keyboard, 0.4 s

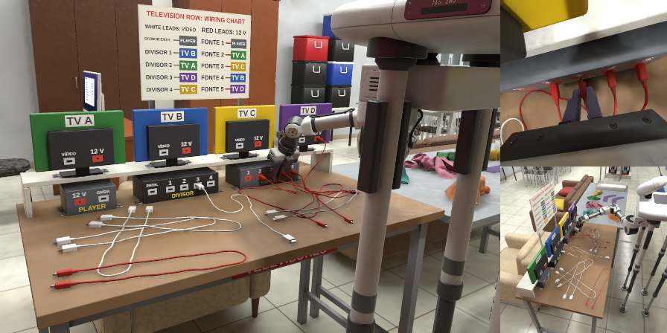R 111 417 1526, -24 89 39, 85 0 52, 12. Base. Camera 467, 1 25 97, 100 -3 0

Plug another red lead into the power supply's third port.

> a8 w12 x12
